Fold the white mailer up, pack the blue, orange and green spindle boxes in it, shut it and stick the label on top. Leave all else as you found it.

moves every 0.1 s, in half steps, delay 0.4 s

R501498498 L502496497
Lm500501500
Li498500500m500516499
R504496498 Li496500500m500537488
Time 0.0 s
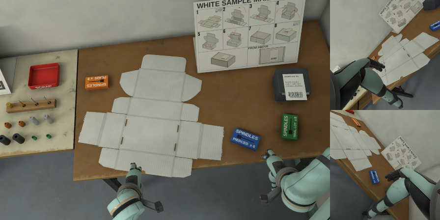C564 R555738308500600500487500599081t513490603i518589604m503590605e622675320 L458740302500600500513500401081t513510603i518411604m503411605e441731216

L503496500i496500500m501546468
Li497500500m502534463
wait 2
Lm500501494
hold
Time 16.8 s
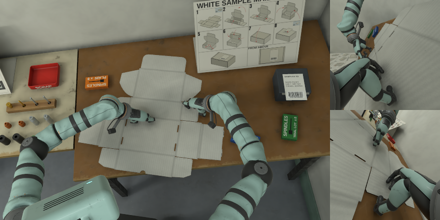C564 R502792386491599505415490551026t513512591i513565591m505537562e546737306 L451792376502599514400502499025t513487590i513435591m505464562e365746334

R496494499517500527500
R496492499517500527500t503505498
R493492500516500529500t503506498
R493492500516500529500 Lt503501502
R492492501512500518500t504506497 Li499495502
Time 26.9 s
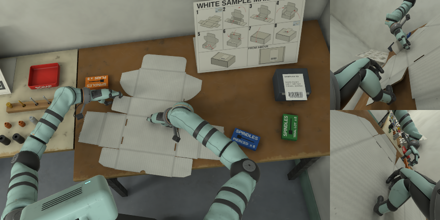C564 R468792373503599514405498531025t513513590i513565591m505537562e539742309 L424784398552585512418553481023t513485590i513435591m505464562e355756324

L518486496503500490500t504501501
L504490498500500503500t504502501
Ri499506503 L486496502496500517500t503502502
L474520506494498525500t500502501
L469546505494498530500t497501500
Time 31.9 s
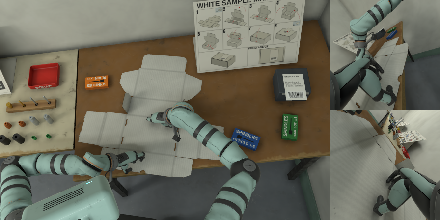C564 R468792374502599514405498531026t514513590i513566591m505537562e539743309 L448786327522597493425512434025t513487590i513435591m505464562e348757320

hold
L499500502
Rt504499502 L498500503
hold
Ri499503502
hold
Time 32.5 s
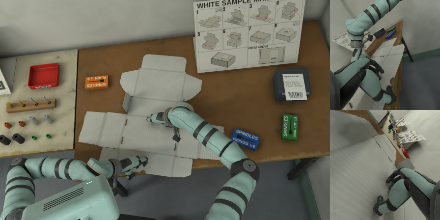C564 R468792374502599514405498531026t514513590i513566591m505537562e538743309 L450786325522597492426511433025t513487590i513435591m505464562e349759319

Ri499502502
L499502502
L498514503
L498524506
L500526507
L500524510500502500500
Rt504500502 L503512517
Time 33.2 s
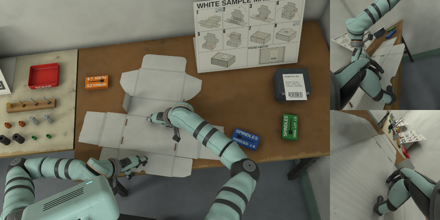C564 R468792374502599514405498531026t514513590i513566591m505537562e538743309 L449787325522597492426511433025t513487590i513435591m505464562e349759319

Ri500502502 L503502520
L502502514
L501502508506500499500
L501500506519498494500t497499500
L500496503530498489500t496498500
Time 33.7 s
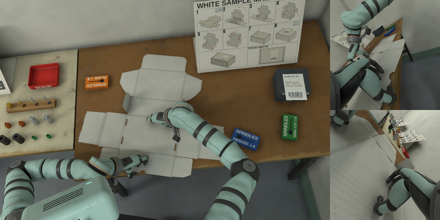C564 R468792374502599515405498531026t514513590i513566592m505537562e538743309 L449792328522597491426511434025t515487590i513435591m505464562e348761317

Ri500501501 L500496500534498487500
L500496500535500486500t495497499
L499496502535500486500t494497499
L500496503531498488500t494496499
L501494506519498494500t493496499
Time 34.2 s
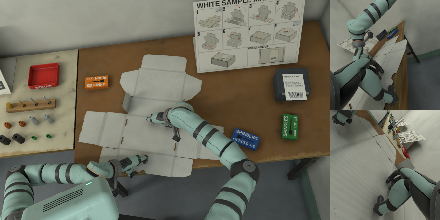C564 R468792374502599515405497531026t514513590i513566592m505537562e538743309 L449791329527596506427524436027t517489591i513435591m505464562e347763314

Rt504501502 L501488508t493496499
L503480510t493495499e500490514
Ri500500502 L503478510t492495499e500488517
Lt492494498e500492510
Lt494494498
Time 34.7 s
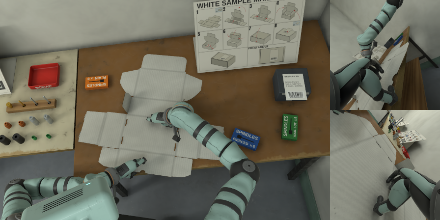C564 R468792374502599514405498531026t514513590i513566591m505537562e538743309 L449789329535590528431544443027t516489591i513435591m505464562e344771304

Lt494493498
L501498508t494493497
Ri500500501 L501494508504502498500t494493497
L502484511507502493500t494493497
Ri500499501 L501474516510500490500
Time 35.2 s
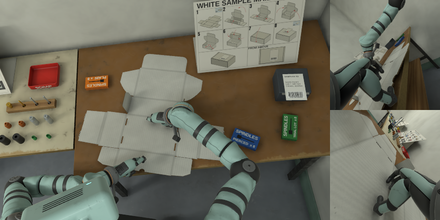C564 R468792374502599515405497532026t514513591i513566592m505537562e538743309 L449786329535589528431545443027t514489591i513435591m505464562e344769306

L503470520511500488500t494494497
L505472521510500490500
L505474523509500491500
L505478523509500491500t495497499
L505482523t497499500
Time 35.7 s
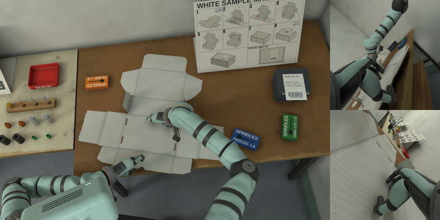C564 R468792374502599515405497532026t513513591i513566592m505537562e538743309 L449782330540586532433551446024t514486590i513435591m505464562e343769305

L504486518502500497500t498500501
L501490498499500502500t498502501
L499502477494500508500t498502501
L497532463492500511500t501503501e503512492
L495558462492500511500t503503501
